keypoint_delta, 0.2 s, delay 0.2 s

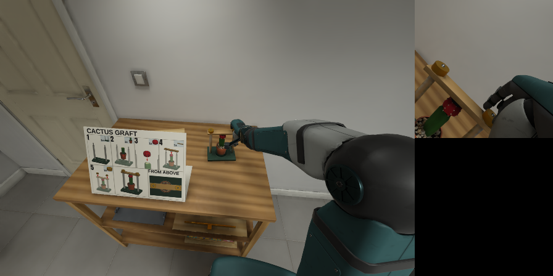R 123 509 562, -4 93 38, -10 -38 92, 51, tips 15 2 124, 15 91 125, 6 43 74. Base. Head 14 43. Camera 674, 0 68 73, 100 0 0

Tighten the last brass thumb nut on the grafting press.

R522501505500499501506499501t500500500i500501500m500500500 B500500500
